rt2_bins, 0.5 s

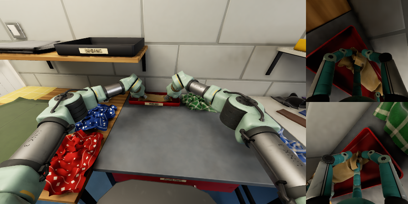R 794 -41 821, 64 15 -76, -71 -25 -65, 28, tips 0 -22 147, 19 11 147, -18 11 146. L 792 165 821, 72 1 -70, 70 -4 72, 28, tips 0 22 147, 19 -11 147, -19 -11 147. Base. Head 6 34. Camera 115 9 1231, 82 8 -57, 10 -100 0

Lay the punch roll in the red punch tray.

0 125 122 132 128 128 128 190 128 127 128 130 129 128 125 130 128 125 134 132 128 127 128 193 128 131 128 129 128 128 127 127 127 128 128 128 128 128
